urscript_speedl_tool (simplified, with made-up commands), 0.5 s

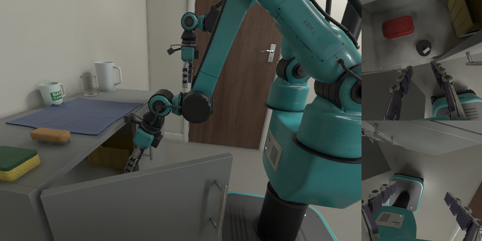R 35 166 847, 0 100 0, 19 0 98, 116. L -155 384 532, -41 91 9, 20 0 98, 50. Camera 1044, 1 37 93, 100 -3 0

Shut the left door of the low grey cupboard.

right: speedl(in_tool([-0.001, 0.000, 0.000, 0.00, 0.00, 0.00]), a=5)
right: rq_move(0)
left: speedl(in_tool([0.007, -0.034, -0.215, -0.09, -0.11, 0.21]), a=5)
left: rq_move(146)
